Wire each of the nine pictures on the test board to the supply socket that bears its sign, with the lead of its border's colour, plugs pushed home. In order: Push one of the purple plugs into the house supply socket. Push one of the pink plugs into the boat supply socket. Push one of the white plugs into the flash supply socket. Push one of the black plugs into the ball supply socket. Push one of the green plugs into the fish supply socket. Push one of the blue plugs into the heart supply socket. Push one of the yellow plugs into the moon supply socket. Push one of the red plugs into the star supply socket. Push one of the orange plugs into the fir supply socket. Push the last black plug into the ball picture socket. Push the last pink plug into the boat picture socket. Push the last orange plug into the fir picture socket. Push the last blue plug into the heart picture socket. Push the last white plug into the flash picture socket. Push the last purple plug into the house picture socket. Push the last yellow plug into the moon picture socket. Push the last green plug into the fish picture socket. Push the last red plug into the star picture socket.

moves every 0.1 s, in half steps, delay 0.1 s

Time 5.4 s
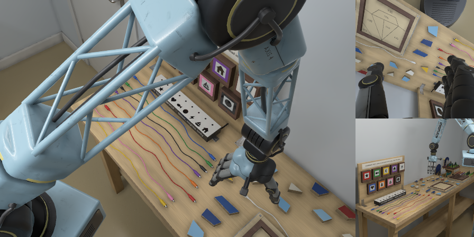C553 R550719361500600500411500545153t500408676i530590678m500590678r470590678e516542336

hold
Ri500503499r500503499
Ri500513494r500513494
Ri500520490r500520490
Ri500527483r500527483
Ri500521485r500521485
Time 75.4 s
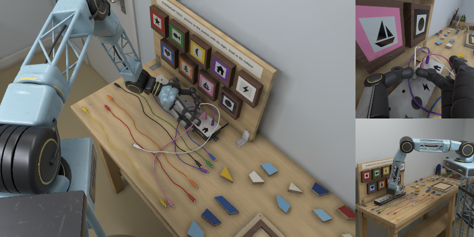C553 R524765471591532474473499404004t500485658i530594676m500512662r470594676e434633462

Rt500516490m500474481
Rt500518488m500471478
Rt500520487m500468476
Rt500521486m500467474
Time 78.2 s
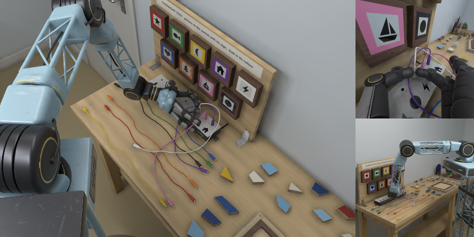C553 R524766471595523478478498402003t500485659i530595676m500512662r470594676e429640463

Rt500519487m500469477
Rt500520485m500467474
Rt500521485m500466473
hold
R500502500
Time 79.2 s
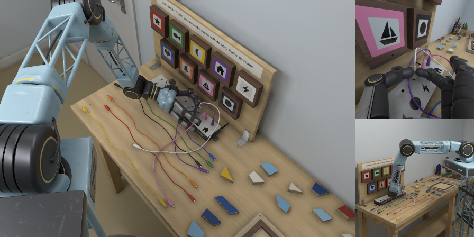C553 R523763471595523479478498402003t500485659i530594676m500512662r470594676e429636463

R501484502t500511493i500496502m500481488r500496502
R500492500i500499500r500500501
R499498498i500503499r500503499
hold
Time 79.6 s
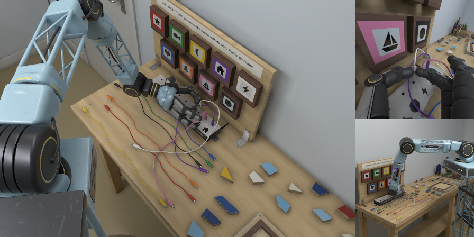C553 R523760471595524478478498402003t500485659i530591678m500512663r470591678e428634463

hold
R500508500501492494500i500502499r500502499
R499518498501486490500
R496522498500488493500t500512492m500479486
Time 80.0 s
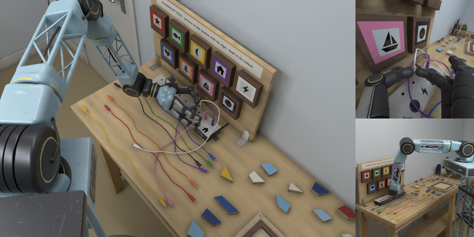C553 R524761471596522482481499402003t500485659i530593677m500512663r470593677e425638463

R497518499t500511493m500481488
R502514499
R502512499
R498508501
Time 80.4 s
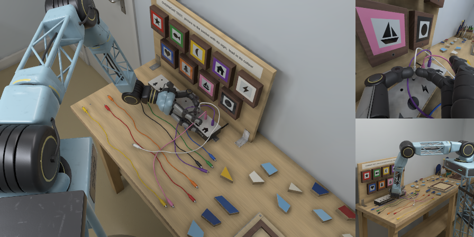C553 R524765471597519485485500401003t500485659i530594677m500512663r470594677e424642463

R498506501
R500506500t500512492m500479486
R500506500t500514491i500501500m500476484
Rt500516489m500473481
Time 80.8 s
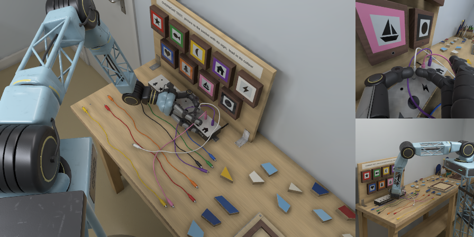C553 R523766471597519485485500401003t500485659i530594676m500512662r470594677e424642463

Rt500518488m500471479
Rt500520486m500468475
Rt500522485m500466473
hold
R500502500
R499498498
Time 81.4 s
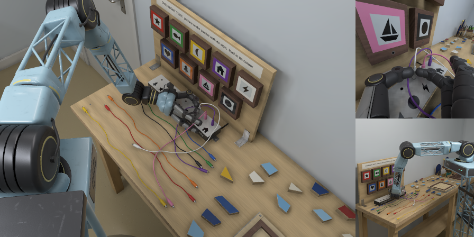C553 R523766471597519485485500401003t500486659i530595676m500512663r470594677e424642463

R499488498
R500478500t500520485i500499500m500467474
R500474500t500517488i500498500m500471479r500499500e504476502
R500478500t500514491i500497501m500476484r500497501e503480501
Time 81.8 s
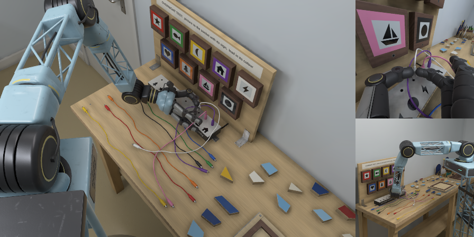C553 R523762471597519485485500401003t500486659i530593677m500512663r470593677e424639463

R502486499t500511493m500480488e504486499
R500492500r500500499
Ri500501500r500502499
hold
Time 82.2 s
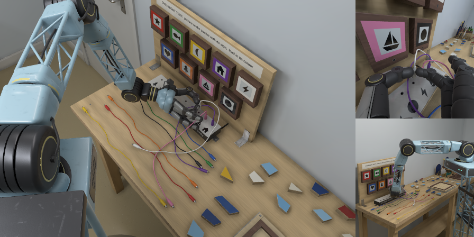C553 R523760471597520485485500401003t500485660i530593677m500512663r470593677e425636463

hold
R499508498499500496500
R499516498500500493500i500501499m500480487r500501500
R499518498498500494500t500513492m500479486
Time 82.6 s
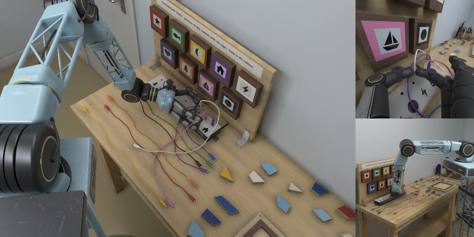C553 R523762471597517485485500401003t500485660i530593677m500512663r470594676e424640463

R500514500t500512492m500480487
R500510500
R500508500
hold
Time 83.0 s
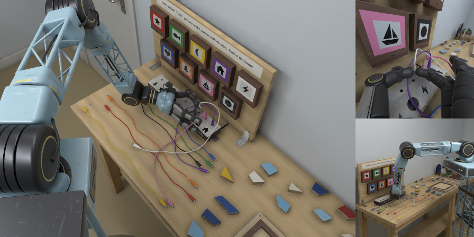C553 R523764471598516485485499401003t500485660i530594676m500512663r470595676e424643463

R500502500
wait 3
R500502500
R498504501
R498506501
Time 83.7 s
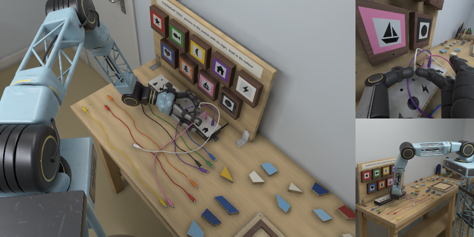C553 R523765471598516485485499401003t500485660i530594676m500512663r470595676e424644463

R500506500
R500506500500504500500
R500506500t500513492m500479486
R500508500500506500500t500515490m500476483
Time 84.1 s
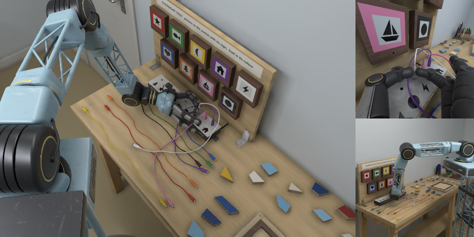C553 R523766471597516483483499401003t500485660i530594676m500512663r470595676e425645463

R499510498t500516489m500473481
R499510498501504502500t500518487m500470478
Rt500520486m500468475
Rt500522484m500465472
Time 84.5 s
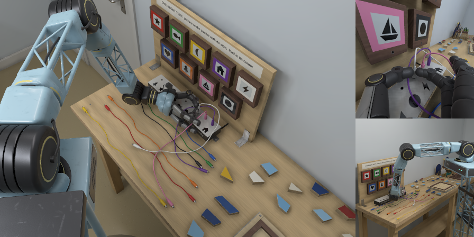C553 R523766471597516481481500402003t500485660i530594676m500512663r470595676e426645463

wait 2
R500504500t500519486i500503499m500468476r500503499
R502502499t500509492i500514493m500483486r500514492
Rt500497497i500519489m500501495r500517490
R502500499501502502500t500492499i500521487m500508498r500520487
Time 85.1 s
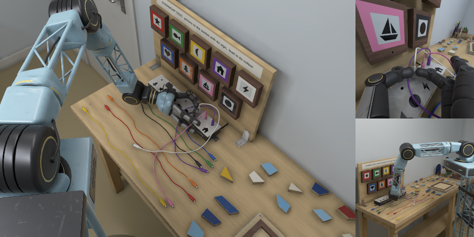C553 R523766471597516481481500402004t500485659i530603672m500512662r470603672e426645463

R504498499503508508500t500492499i500518487m500510499r500519486
R509492499504514514500m500508501r500512491
R513490498507516517500t500498500m500503500r500507495
R509492496505516518500i500503497
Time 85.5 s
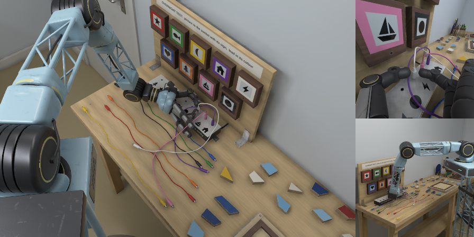C553 R524766471594523475474501403020t500477658i530622660m500520660r470624658e431639463

R506494498503512512500
Ri500504496
hold
hold
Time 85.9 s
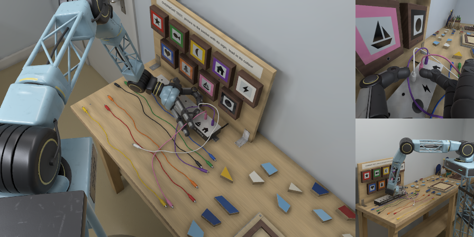C553 R525765470591530469468501405020t500478658i530622660m500521660r470623658e436635462

hold
R496500501t500502500i500503497m500498500
R492502503501500502500t500505500m500495500
hold
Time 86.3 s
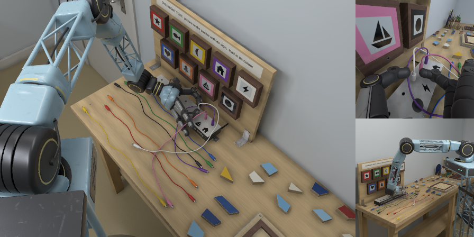C553 R524765470590530470468501405016t500479658i530621660m500519660r470623658e435635462

Rt500504500m500495500
Rt500503500m500495500
Rt500503500m500495500
Rt500504500m500495500
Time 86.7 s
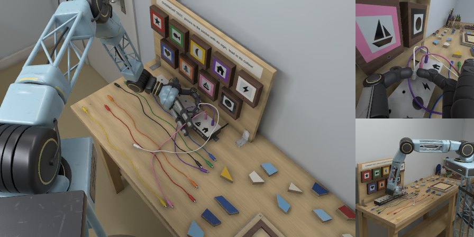C553 R524765470590530470468501405005t500484658i530621660m500512660r470623658e435635462

Rt500504500m500495500
R502500499t500500499m500499500
Rt500503497i500502498m500494496r500499500
R504502499t500507495i500498501m500488493r500496503
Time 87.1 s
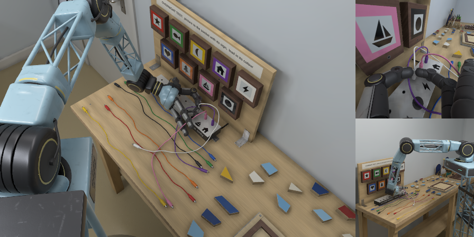C553 R524765470590530470468501405003t500484658i530621661m500511660r470622659e435635462

R504502499t500509495i500495504m500486492r500493506
Ri500494505r500493505
Ri500495503m500486492r500495504
Ri500496503r500495503
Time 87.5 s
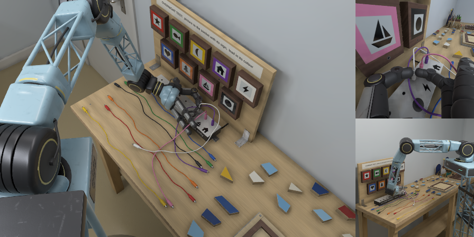C553 R525765470590530470468501405003t500485658i530612668m500510660r470612667e436635462

Ri500496502r500494504
Rt500511494i500495503m500483490
R500504500t500517490i500498501m500474482r500496502
R500508500t500520487i500496502m500470477
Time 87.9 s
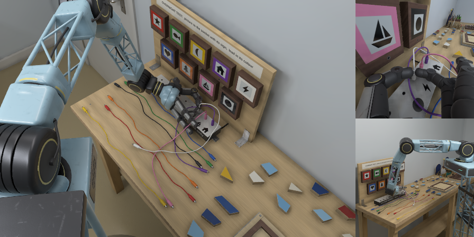C553 R525765470590530470468501405002t500485658i530607671m500510661r470606671e436635462

R499510498t500520486i500495503m500469476r500497502
R497512499i500495503r500495503
R497516499i500495502
R497518499i500497501r500498501
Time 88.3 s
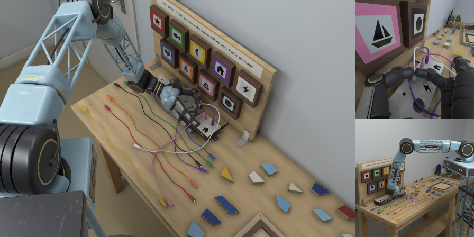C553 R525766470590530470468501405000t500486658i530601674m500510660r470601674e436636462

R496522498i500497501r500499500
R497518499i500496502r500499500
Ri500496502r500498501
Rr500496501
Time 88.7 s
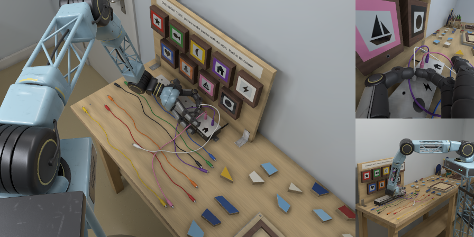C553 R525767470590530470468502405000t500486657i530596676m500510660r470600674e436637462

R497508499
R497502499
R497500499i500499500r500498501
hold
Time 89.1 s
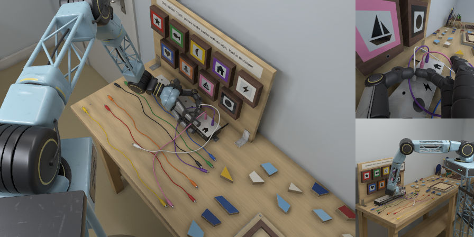C553 R525767470590530470468501405000t500486658i530594676m500510660r470595676e436636462

hold
Rt500517488i500503499m500472479r500503499
Rt500508494i500514493m500486489r500514493
Rt500497499i500521487m500503497r500521487
R497500499t500492501i500523485m500509500r500523485
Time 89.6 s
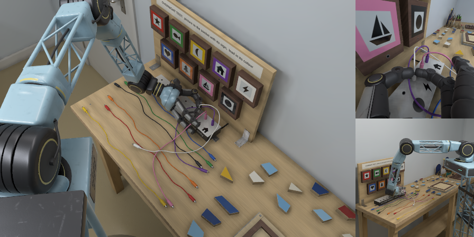C553 R525767470590530470468501405004t500485657i530611667m500511659r470611667e436637462

Rt500492501i500518487m500510500r500518487
Rt500493501
Rt500497500m500503500
Rt500499500
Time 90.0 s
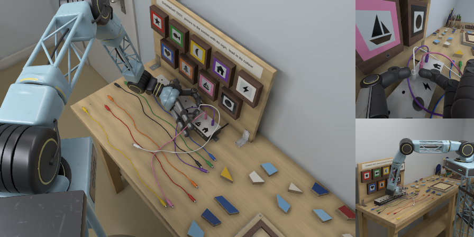C553 R525767470590530470468501405019t500478658i530624658m500520660r470624658e436636462

Rt500501500
hold
R498498501
R496496501
R489494502e504492499
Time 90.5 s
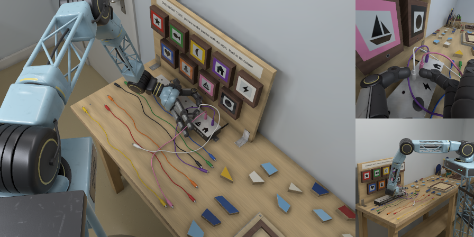C553 R525766470590530470468501405018t500479658i530624657m500520660r470624657e435636462

R482490505e496490501
R467484512502502503500e488476501
R447478521504502509500e486458500
R426468533508506519500e494424494
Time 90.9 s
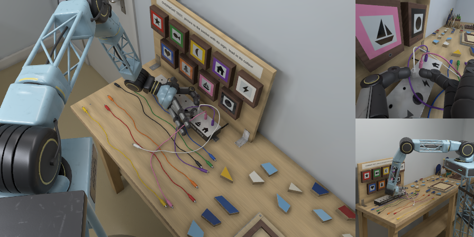C553 R520764472590532469467501405018t500479658i530624657m500520660r470624657e434631462

R409462541514510532500e511400488
R401458546519514543500e531378477
R397458551523514552500e550372467
R398460553526516557500e569378456
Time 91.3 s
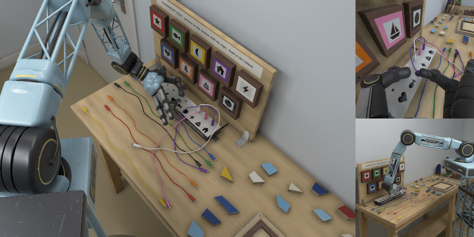C553 R500757480577555469461502408018t500479658i530624657m500520660r470624657e438608459

R399464555528516561500
R403468557529514562500
R405476556532512563500
R409480558534512562500
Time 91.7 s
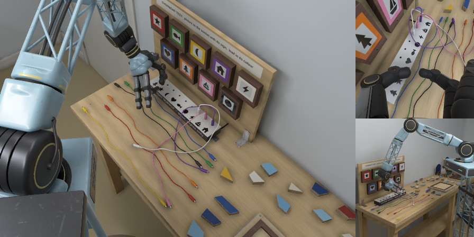C553 R476750493541589479450502413018t500479658i530624657m500520660r470624657e453590449

R407482559533512560500
R406486560533512557500
R402494562534510554500
R403512560533510550500
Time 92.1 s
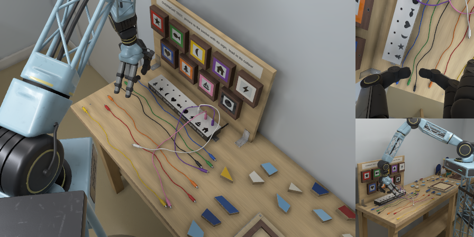C553 R456748506504600498443501418018t500479658i530624657m500520660r470624657e471586440

R409536558529510543500
R419560551523510538500
R432580543517508532500
R447582533512508526500
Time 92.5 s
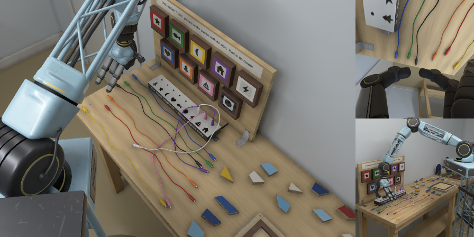C553 R439756516481597513439498421018t500479658i530624657m500520660r470624657e482601441

R465568523508506516500
R478544514507504510500
R489524505
R498510501
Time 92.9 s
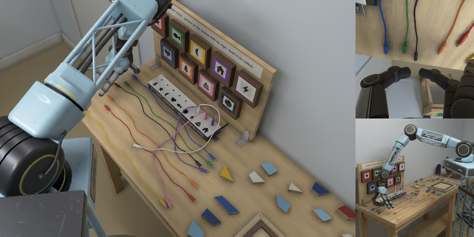C553 R432768520471594518436496423018t500479658i530624657m500520660r470624657e485613442

hold
hold
hold
hold
R496516501497502502500
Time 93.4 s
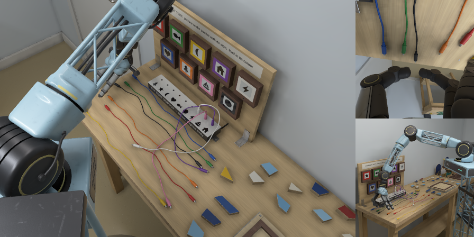C553 R432768520471594519436496423018t500479658i530624657m500520660r470624657e485613442

R488532503494502506500
R482552505493502507500
R481556508493502507500
R488552503
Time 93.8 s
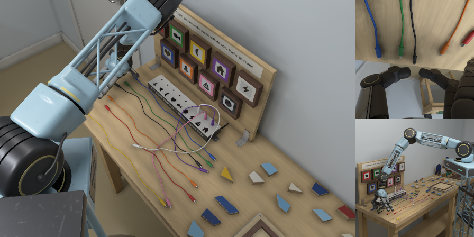C553 R429777521467593515435489425018t500479658i530624657m500520660r470624657e486625444

R501536497497500502500
R512518489
R521506481
R522504478
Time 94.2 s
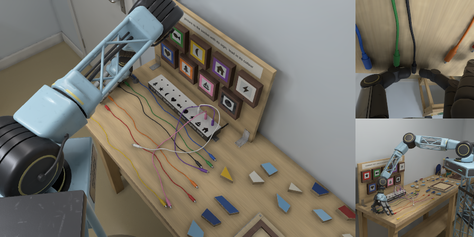C553 R431782519467593513435487425017t500479657i530624657m500520660r470624657e488630443

R519504482t500499501
R511506491
R502506496
R499506498t500498502
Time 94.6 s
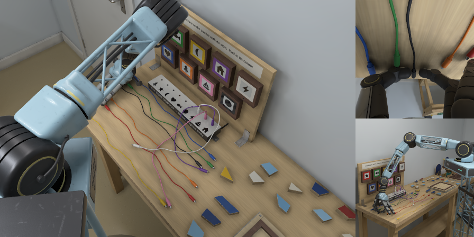C553 R433782518467593514435488425016t500480657i530624657m500520660r470624657e490629442

hold
hold
Rt500501502m500497501
R499506498t500503501m500496500
R499508498m500495500
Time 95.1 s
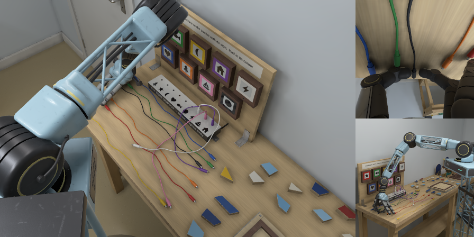C553 R433782518467593514435488425013t500481657i530624657m500517660r470624657e490629442

Rt500503501m500495500
Rm500495500
R497506495t500502501m500495500
Rt500498501m500499500
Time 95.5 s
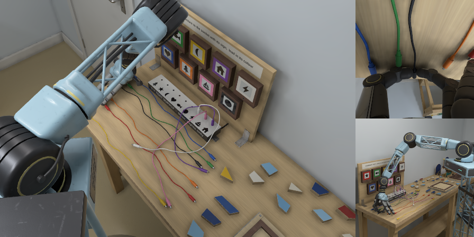C553 R433782518467593514435488425006t500484657i530624657m500513660r470624657e490629442

Rt500501499i500499501m500496497r500499501
Rt500504498i500495504m500491494r500495504
Rt500506497i500491507m500488493r500491507
Ri500492506r500492506
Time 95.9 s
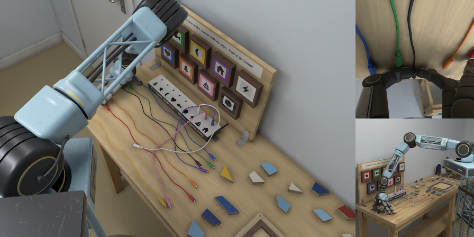C553 R433783518467593514435488425005t500483656i530621660m500512659r470621660e490629442

Rt500507497i500492506m500488493r500492506
Ri500492506r500492505
Ri500492505r500492505
R498502497i500492505r500492505
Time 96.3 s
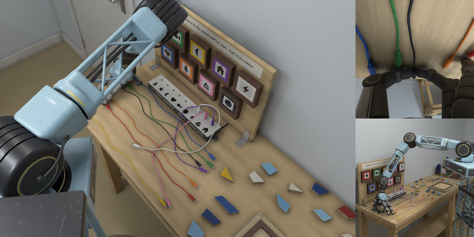C553 R433783518467593513435488425005t500484656i530613666m500512659r470610668e490629442

R498494497i500492505r500492505
R499478498t500508497i500492505r500492505
R499460498i500492505m500488494r500492504
R500460500t500507497i500492505m500489495r500494503
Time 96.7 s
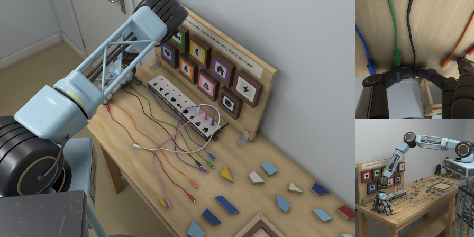C553 R433780517466593513435487425005t500484657i530605671m500511659r470601674e490626441

R500476500t500504498i500492504m500493497r500495502
Ri500495502m500495497r500496501
Ri500497501
Ri500497501
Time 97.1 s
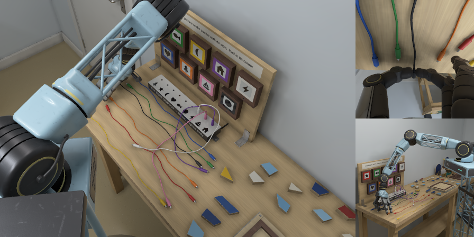C553 R433776517467593513435487425005t500484658i530596676m500512660r470594676e490623441

R505494497501500497500t500506496i500501499m500491495r500504499
R512486492499498491500t500509495m500486493
R523470485496496479500i500501500m500486492r500501500e459436515
R537454476491492468500t500511494m500484491
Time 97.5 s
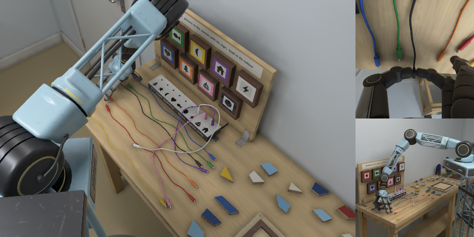C553 R435774516470595513435490424005t500484658i530597675m500511660r470597675e487617442

R550442467488488457500i500498501r500498501
R563436461485486448500t500513492m500481488
R574438456480486441500t500515490m500476484
R582444453476486439500t500517488m500474481r500499500
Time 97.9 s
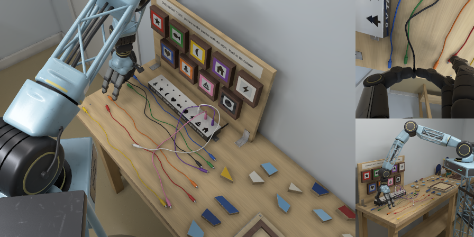C553 R449761508504600502442504419004t500484658i530595676m500512661r470595676e465595447

R586454448475486437500t500519487m500471479
R590460448474486438500t500520486m500470478
R590466448472486437500
R593470448471486438500
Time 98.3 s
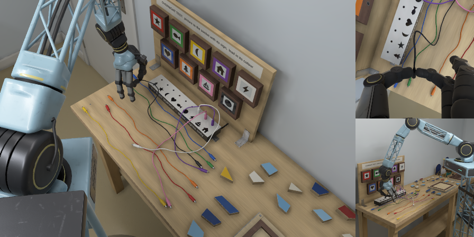C553 R468753497544589488454511412004t500485658i530595676m500512661r470595676e442589451

R594474450470488441500
R599480451471490442500
R606492454471492445500
R611506458472492451500e469594533
